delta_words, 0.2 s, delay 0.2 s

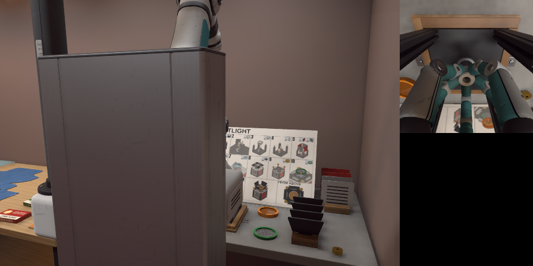R 50 399 994, 0 100 0, -26 0 97, 21, tips 0 -18 146, 17 -5 146, 11 15 146, -12 16 146, -18 -5 146. Base. Camera 1262, 0 17 99, 100 1 0

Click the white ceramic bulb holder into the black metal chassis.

R right 1 down 3 near 1 close 15t500520488i474509481m481479482r520478481l529507480 B500500500
